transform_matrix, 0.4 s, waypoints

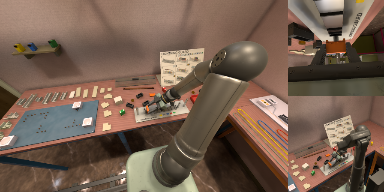R 375 23 61, 0 78 -63, -100 0 0, 47. Base. Head -12 49. Camera 9 134 631, 65 -13 -75, -20 -98 0
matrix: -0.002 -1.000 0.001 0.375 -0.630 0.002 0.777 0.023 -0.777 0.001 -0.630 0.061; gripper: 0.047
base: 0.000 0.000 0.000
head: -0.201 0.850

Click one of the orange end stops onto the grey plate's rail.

matrix: 0.006 -1.000 -0.004 0.375 -0.630 -0.007 0.777 0.022 -0.777 -0.002 -0.630 0.052; gripper: 0.037
head: -0.200 0.850
